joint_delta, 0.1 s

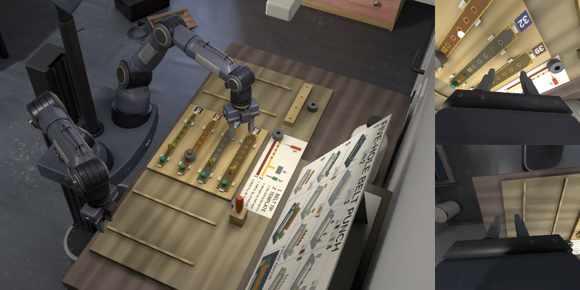R joints 4 10 -25 63 -14 98 -31, 385 -481 196, 0 0 -100, 0 100 0, 30. L joints -32 41 -20 61 -3 80 -27, 565 68 104, 8 -9 -99, 70 72 0, 56. Torso joints 583. Base. Camera 1013 -1100 1524, -27 58 -77, 91 42 1

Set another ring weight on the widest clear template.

L568534488418520503512500 B500500500
